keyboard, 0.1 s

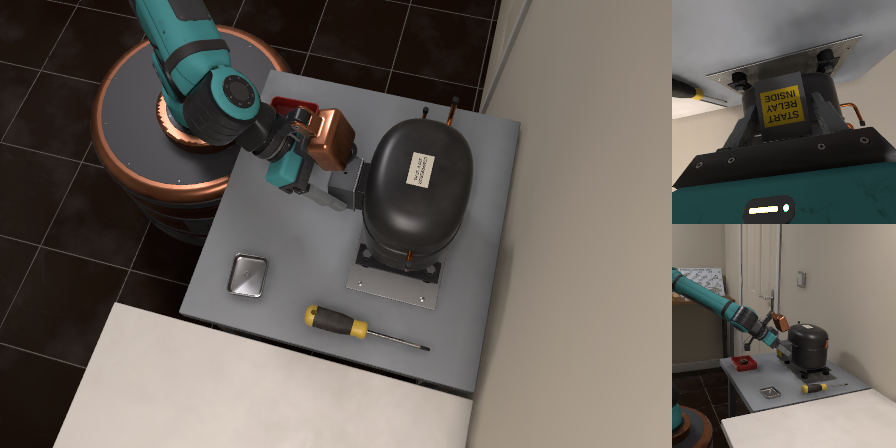R -7 762 371, 73 65 -20, 26 0 97, 72. Camera 864, -2 93 37, 100 3 0

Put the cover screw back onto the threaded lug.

> a4 r4 w1
